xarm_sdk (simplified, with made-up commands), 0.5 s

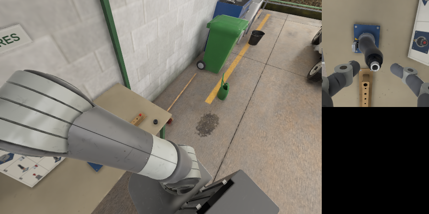R 475 313 238, 7 1 -100, 94 33 7, 54, tips 0 -40 175, 30 123 159, 0 37 178, -30 122 159. Base. Camera 1 115 942, 50 -34 -80, -57 -82 0
arm.set_servo_cartesian([474.6, 313.1, 238.5, 175.9, 0.6, 109.4])
arm.set_gripper_position(299)
arm.move_thumb(0.0, -39.6, 175.5)
arm.move_index(30.3, 122.5, 159.0)
arm.move_middle(0.0, 37.3, 177.8)
arm.move_ring(-30.3, 122.4, 159.1)
base.move(0.0, 0.0, 0.0)

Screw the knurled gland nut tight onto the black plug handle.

arm.set_servo_cartesian([475.7, 279.8, 263.4, 175.7, 0.5, 112.4])
arm.set_gripper_position(304)
arm.move_thumb(0.0, -39.9, 175.4)
arm.move_index(30.3, 125.8, 155.7)
arm.move_middle(0.0, 37.9, 177.6)
arm.move_ring(-30.3, 125.7, 156.2)
base.move(0.1, 0.0, 0.0)
